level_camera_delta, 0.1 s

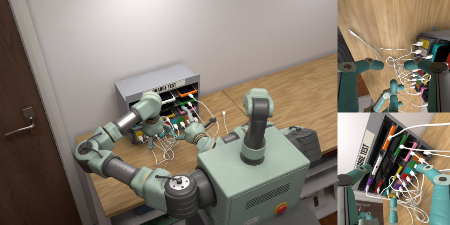R 30 1081 1179, -37 20 91, 5 98 -19, 112, tips 0 -63 147, 55 32 146, -58 33 146. L -99 1100 1094, -1 98 22, -77 -15 62, 47, tips 0 32 133, 27 -16 132, -27 -16 132. Base. Camera 1253, -2 66 75, 100 3 0

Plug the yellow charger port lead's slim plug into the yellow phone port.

R553505507472500496497t500500501i500500500m504498501 L535494505530522503499t500500500i500500500m500500500 B500500500
